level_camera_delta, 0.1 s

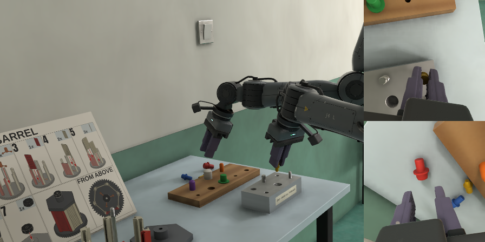R 52 419 1425, -40 91 12, 29 24 -93, 31. L 237 400 1216, -20 91 35, 88 0 48, 11. Base. Camera 490, -2 21 98, 100 7 0

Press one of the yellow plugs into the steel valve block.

R498518506500502500500 L500500500500500500489 B500500500
